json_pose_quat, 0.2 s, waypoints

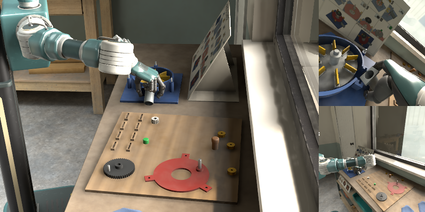R 447 -121 34, 5 3 -100, 94 -33 3, 52, tips 15 13 124, 24 80 125, 6 81 126, -10 40 66, -22 39 59. Base. Camera 152 -1812 906, 17 86 -47, 98 -21 -3
{"arm": {"position": [0.447, -0.121, 0.034], "rotation": [0.001, 0.815, 0.579, 0.027], "gripper": 0.052, "thumb": [0.015, 0.013, 0.124], "index": [0.024, 0.080, 0.125], "middle": [0.006, 0.081, 0.126], "ring": [-0.010, 0.040, 0.066], "little": [-0.022, 0.039, 0.059]}, "base": [0.000, 0.000, 0.000]}

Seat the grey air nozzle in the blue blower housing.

{"arm": {"position": [0.446, -0.123, 0.035], "rotation": [0.008, 0.820, 0.566, 0.089], "gripper": 0.053, "little": [-0.021, 0.039, 0.059]}}
